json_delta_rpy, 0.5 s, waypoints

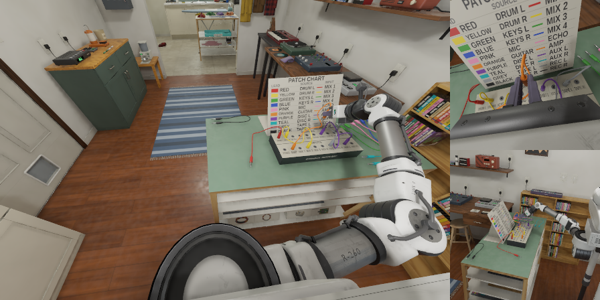R 766 -549 954, 77 -2 -64, -3 -100 -1, 12. Base. Camera 248 -10 1358, 66 -8 -75, -12 -99 0

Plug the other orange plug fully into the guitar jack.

{"arm": {"position": {"x": -2.4, "y": -2.9, "z": -67.4}, "rotation": {"roll": -0.4, "pitch": -1.9, "yaw": 2.0}, "grip": 0.00}, "base": {"forward": -0.1, "left": 0.0, "turn_left": 0.0}}
